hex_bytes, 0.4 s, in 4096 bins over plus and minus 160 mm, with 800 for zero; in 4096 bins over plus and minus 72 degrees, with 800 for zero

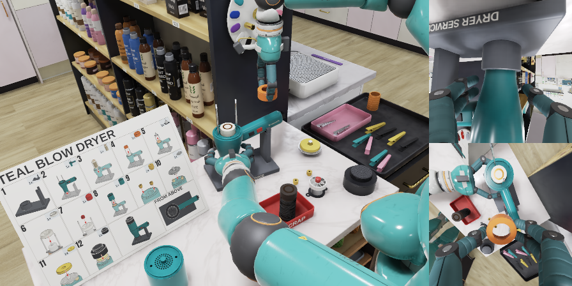R 100 461 820, -1 100 0, -4 0 100, 40, tips 0 -28 145, 12 30 147, -12 29 146. L -11 650 814, -9 34 94, -100 -1 -9, 74, tips 0 46 145, 12 -45 147, -12 -45 147. Base. Camera 735, -5 60 80, 100 8 0

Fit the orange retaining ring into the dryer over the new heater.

BC78157207FA80A688CC280080080080080080080080080080080080080080080068B800800800800800800800800800800800800
